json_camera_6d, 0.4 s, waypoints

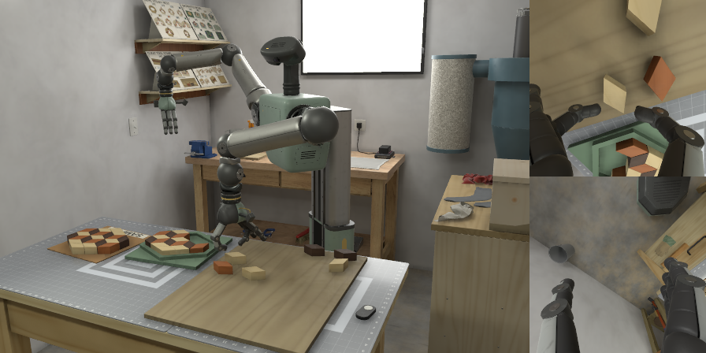R -441 -219 2213, 2 97 23, 33 21 -92, 126, tips 0 -75 145, 23 74 147, 0 74 147, -23 74 147. L -97 216 1464, 2 97 23, -77 16 -61, 43, tips 0 31 129, 23 -102 129, 0 -30 130, -23 -101 131. Base. Camera 1570, -2 -97 -23
{"right": {"position": [-0.441, -0.219, 2.213], "rotation": [0.944, -0.100, 0.315, 0.330, 0.213, -0.920], "gripper": 0.126, "thumb": [0.000, -0.075, 0.145], "index": [0.023, 0.074, 0.147], "middle": [0.000, 0.074, 0.147], "ring": [-0.023, 0.074, 0.147]}, "left": {"position": [-0.097, 0.216, 1.464], "rotation": [0.634, 0.170, -0.755, -0.774, 0.159, -0.614], "gripper": 0.043, "thumb": [0.000, 0.031, 0.129], "index": [0.023, -0.102, 0.129], "middle": [0.000, -0.030, 0.130], "ring": [-0.023, -0.101, 0.131]}, "base": [0.000, 0.000, 0.000]}

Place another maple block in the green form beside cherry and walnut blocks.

{"right": {"position": [-0.442, -0.219, 2.214], "rotation": [0.944, -0.099, 0.315, 0.329, 0.213, -0.920], "gripper": 0.126, "thumb": [0.000, -0.075, 0.145], "index": [0.023, 0.074, 0.147], "middle": [0.000, 0.074, 0.147], "ring": [-0.023, 0.074, 0.147]}, "left": {"position": [-0.094, 0.220, 1.461], "rotation": [0.634, 0.164, -0.755, -0.773, 0.158, -0.615], "gripper": 0.044, "thumb": [0.000, 0.032, 0.129], "index": [0.023, -0.103, 0.129], "middle": [0.000, -0.030, 0.130], "ring": [-0.023, -0.103, 0.129]}, "base": [0.000, 0.000, 0.000]}
